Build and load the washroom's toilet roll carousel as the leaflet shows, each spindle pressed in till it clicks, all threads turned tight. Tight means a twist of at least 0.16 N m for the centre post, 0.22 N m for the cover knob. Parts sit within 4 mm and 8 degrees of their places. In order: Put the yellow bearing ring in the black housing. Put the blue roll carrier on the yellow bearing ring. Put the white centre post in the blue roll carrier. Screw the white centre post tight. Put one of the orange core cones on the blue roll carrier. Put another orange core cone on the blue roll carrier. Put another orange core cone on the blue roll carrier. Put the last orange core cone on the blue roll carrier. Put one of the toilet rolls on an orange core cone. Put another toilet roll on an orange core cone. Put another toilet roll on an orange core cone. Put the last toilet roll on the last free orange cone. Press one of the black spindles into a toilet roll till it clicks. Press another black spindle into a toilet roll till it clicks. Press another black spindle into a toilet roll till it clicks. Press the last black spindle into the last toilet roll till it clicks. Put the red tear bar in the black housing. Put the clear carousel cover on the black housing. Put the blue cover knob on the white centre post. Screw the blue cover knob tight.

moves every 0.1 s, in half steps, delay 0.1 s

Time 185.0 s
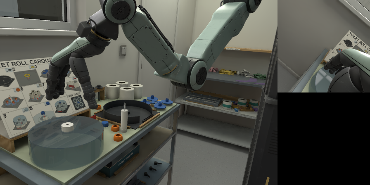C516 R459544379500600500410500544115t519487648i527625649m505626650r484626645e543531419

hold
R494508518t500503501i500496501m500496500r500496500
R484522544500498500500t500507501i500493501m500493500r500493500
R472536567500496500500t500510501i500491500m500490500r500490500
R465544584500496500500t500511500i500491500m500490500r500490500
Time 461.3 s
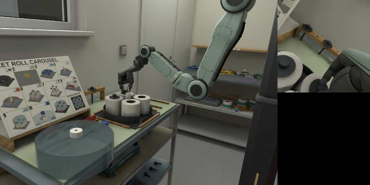C516 R486583551500600500415500552008t519538649i521575651m508554576r487552567e578562495

Rt499500500i500501500
Rt500499500
Ri500501500
Rt500498500i499503500
Rt500494500i499506500m500500502r500499503
Ri499504500m500496505r500499506
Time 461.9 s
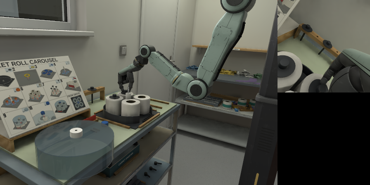C516 R486583551500600500415500552013t519535649i520579650m508554576r487552568e578562495

Rt501497500m500499508r500499506
Rm500500505r500499507
Rm500500504r500499506
R498496499m499502505r500498505
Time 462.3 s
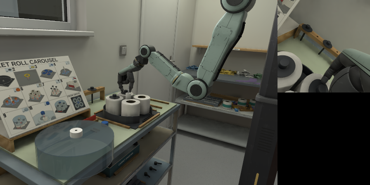C516 R486583551501600500415500552016t519532649i520581651m509552583r487550577e578562495

R498480499
R495460501m500501504
R471452513m500500502
R442456524
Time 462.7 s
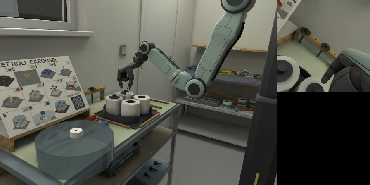C516 R484575553500600500415500552016t520532649i520581651m508553588r487548579e573561498

R421476532m500500501
R408498539
R405510539
R406514538m500500501
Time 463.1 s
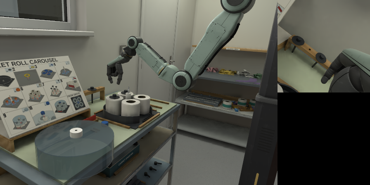C516 R464573561501600499415501552016t520532649i520581651m508553589r487548579e557552507

R409516537
R411516538
R417518535
R421518532
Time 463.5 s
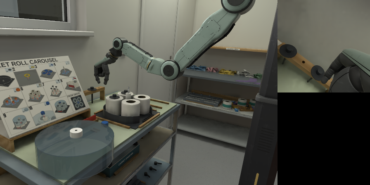C516 R444577569502600499415502552016t520532649i520581651m508553590r487548579e543541514

R433516528
R445512523
R464510514
R487504506
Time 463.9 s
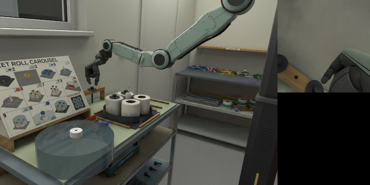C516 R432580574501600500415501552016t520532649i520581651m508553590r487548579e533530519

R499502502501500503500
hold
hold
R502512501
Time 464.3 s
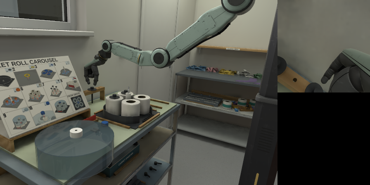C516 R432580574500600500414500552016t520532649i520581651m508553590r487548579e533530519

R502528501
R502532501
R500528500
R500518500
